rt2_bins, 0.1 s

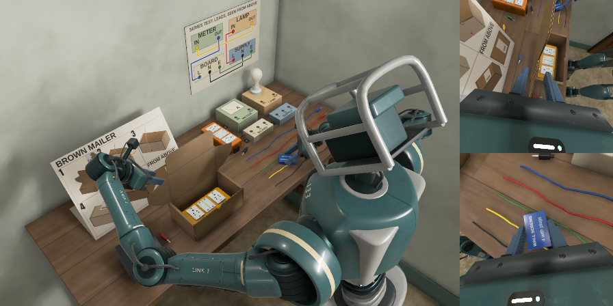R 445 -374 20, 53 40 -75, 61 -79 0, 43. L 578 168 238, -5 -70 -71, -100 7 0, 32. Base. Camera -137 601 1072, 50 -54 -68, -74 -67 -2

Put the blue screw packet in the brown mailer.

0 128 128 132 128 128 128 186 128 128 128 128 128 128 181 128 128 128
